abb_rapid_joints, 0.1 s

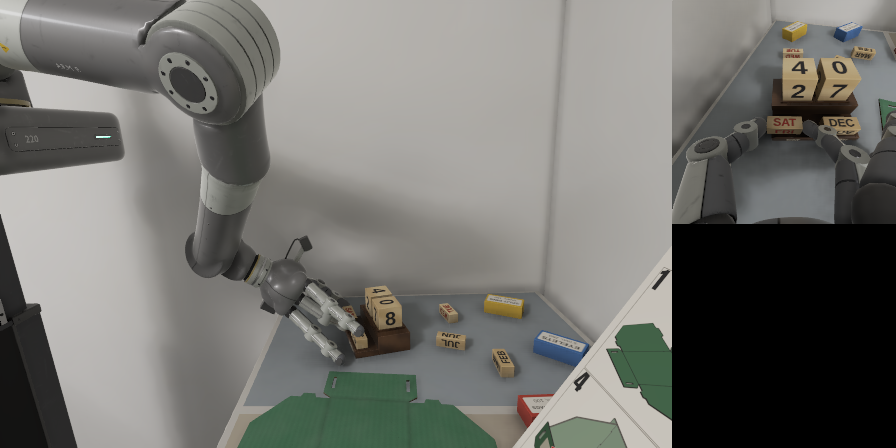R joints 15 98 33 121 25 -98 77, 505 227 37, 79 22 -57, 24 -97 -4, 47, tips 0 -35 176, 30 126 155, 0 35 179, -30 127 155. Torso joints 966. Base. Camera 582 -465 392, -11 96 -24, 99 10 -6
MoveAbsJ [15.3,97.5,33.4,120.8,24.6,-98.3,76.7], vmax, fine, tool0;
g_MoveTo 47.3;
Set_thumb [0.0,-35.3,176.1];
Set_index [30.3,126.5,155.1];
Set_middle [0.0,35.3,179.4];
Set_ring [-30.3,126.9,154.9];
Set_torso [965.9];
Set_base [0.0,0.0,0.0];

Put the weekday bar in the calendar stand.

MoveAbsJ [15.3,97.4,33.5,120.9,24.7,-98.3,76.6], vmax, fine, tool0;
g_MoveTo 54.0;
Set_thumb [0.0,-39.3,176.1];
Set_middle [0.0,39.3,179.4];
Set_ring [-30.3,127.6,154.2];
Set_base [0.1,0.0,0.0];
